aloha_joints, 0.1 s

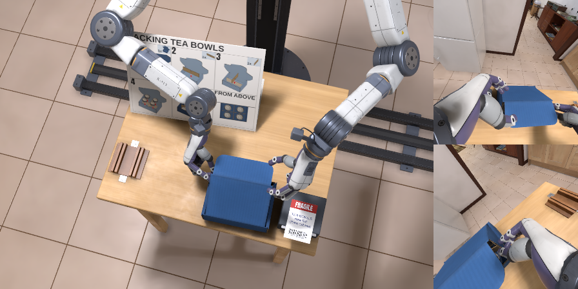R joints 55 38 -83 97 19 -62 159, 623 -118 109, 49 60 -64, 47 -79 -38, 4, tips 16 35 126, 26 55 127, 6 53 124, -10 42 57, -22 42 52. L joints 44 26 -40 89 50 -64 62, 642 61 214, -7 -67 -74, -97 -12 20, 59, tips 15 -10 124, 24 -84 125, 7 -84 125, -10 -40 66, -21 -39 60. Torso joints 794. Base. Camera 1000 18 1478, -32 -9 -94, -12 99 -5
[0.769, 0.459, -0.703, 1.556, 0.875, -1.113, 1.078, 0.61, 0.015, -0.010, 0.124, 0.024, -0.084, 0.125, 0.007, -0.084, 0.125, -0.010, -0.040, 0.066, -0.021, -0.039, 0.060, 0.953, 0.659, -1.446, 1.700, 0.326, -1.089, 2.768, 0.04, 0.016, 0.035, 0.126, 0.026, 0.055, 0.127, 0.006, 0.053, 0.124, -0.010, 0.042, 0.057, -0.022, 0.042, 0.052, 0.794, 0.000, 0.000, 0.000]

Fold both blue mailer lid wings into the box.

[0.864, 0.392, -0.766, 1.453, 1.007, -1.126, 0.792, 0.61, 0.015, -0.009, 0.124, 0.024, -0.084, 0.125, 0.007, -0.083, 0.125, -0.010, -0.040, 0.065, -0.021, -0.039, 0.060, 0.953, 0.659, -1.447, 1.697, 0.329, -1.083, 2.764, 0.00, 0.019, 0.050, 0.121, 0.023, 0.045, 0.124, 0.006, 0.051, 0.124, -0.010, 0.042, 0.057, -0.021, 0.042, 0.052, 0.794, 0.000, 0.000, 0.000]
